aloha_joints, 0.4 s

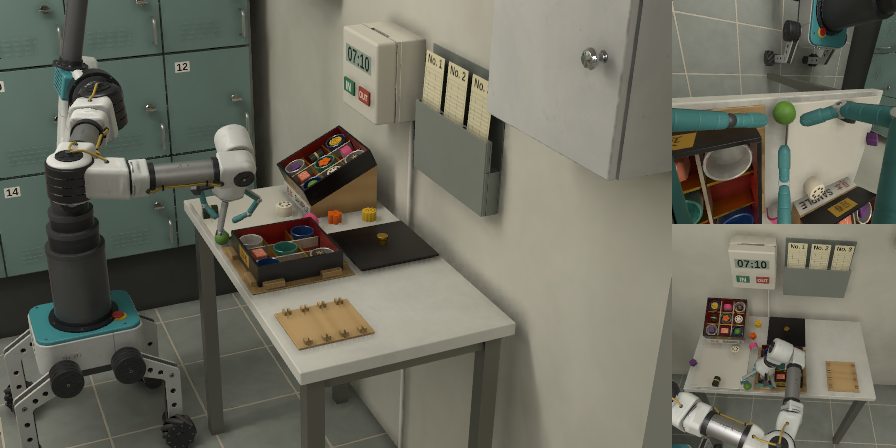R joints 108 116 -98 112 -68 90 113, 305 -437 41, 0 44 -90, 46 80 39, 42, tips 0 -27 168, 24 14 168, -23 14 168. Torso joints 190. Base. Camera -275 -2468 1047, 36 83 -43, 92 -40 0
[1.890, 2.023, -1.717, 1.951, -1.185, 1.565, 1.974, 0.24, 0.000, -0.027, 0.168, 0.024, 0.014, 0.168, -0.023, 0.014, 0.168, 0.190, 0.000, 0.000, 0.000]

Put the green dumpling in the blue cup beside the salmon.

[1.905, 2.022, -1.753, 1.970, -1.211, 1.539, 1.985, 0.24, 0.000, -0.027, 0.168, 0.024, 0.014, 0.168, -0.023, 0.014, 0.168, 0.191, 0.000, 0.000, 0.000]
